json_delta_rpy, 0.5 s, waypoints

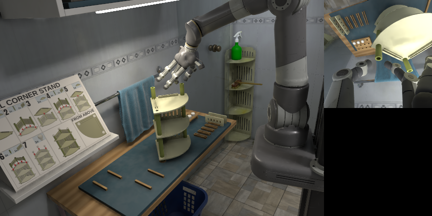R 544 -220 383, 38 -21 -90, 51 86 2, 34, tips 0 -29 176, 30 124 158, 0 28 179, -30 124 157. Base. Camera 100 949 802, 40 -82 -42, -91 -40 -9

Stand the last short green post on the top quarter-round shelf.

{"arm": {"position": {"x": 42.1, "y": -68.6, "z": 13.8}, "rotation": {"roll": 1.4, "pitch": 2.8, "yaw": -30.8}, "grip": 0.23, "thumb": {"thumb_x": 0.0, "thumb_y": -0.2, "thumb_z": -0.1}, "index": {"index_x": 0.0, "index_y": 0.7, "index_z": -0.2}, "middle": {"middle_x": 0.0, "middle_y": 0.1, "middle_z": -0.1}, "ring": {"ring_x": 0.0, "ring_y": 0.1, "ring_z": 0.1}}}
